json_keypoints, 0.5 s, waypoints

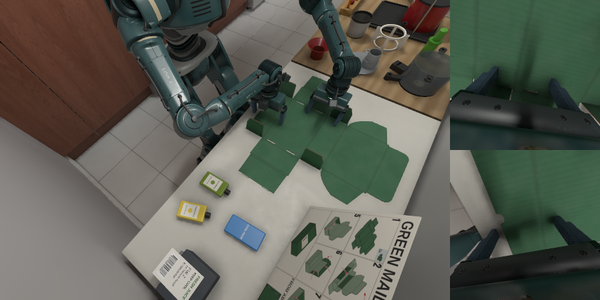R 363 -32 17, 7 0 -100, 100 1 7, 109. L 534 78 16, 0 -14 -99, -100 -1 0, 99. Base. Camera 599 -526 710, -35 35 -87, 79 61 -8
{"right": {"points": [354.9, -32.5, 136.3, 298.9, -32.7, 12.0, 427.9, -31.3, 21.1]}, "left": {"points": [533.9, 94.3, 134.7, 474.5, 77.4, 15.8, 593.9, 78.4, 15.9]}, "base": [0.0, 0.0, 0.000]}

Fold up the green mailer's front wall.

{"right": {"points": [375.1, -32.0, 136.6, 318.3, -31.7, 12.5, 448.0, -31.4, 21.2]}, "left": {"points": [526.6, 93.9, 116.7, 466.9, 77.1, -2.2, 586.7, 78.4, -2.2]}, "base": [0.1, -0.1, 0.000]}
